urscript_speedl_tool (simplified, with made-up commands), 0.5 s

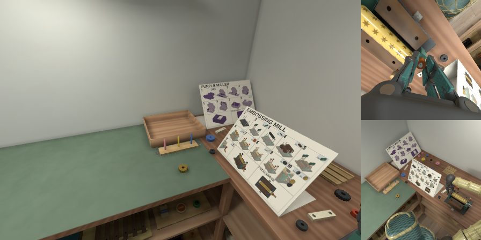R 509 442 234, 1 100 0, -77 1 64, 19. Base. Camera 597, 0 47 88, 100 0 0

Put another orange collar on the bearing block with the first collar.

speedl(in_tool([0.000, -0.002, 0.026, -0.02, 0.01, 0.00]), a=5)
rq_move(230)
set_base([0.000, 0.000, 0.000])
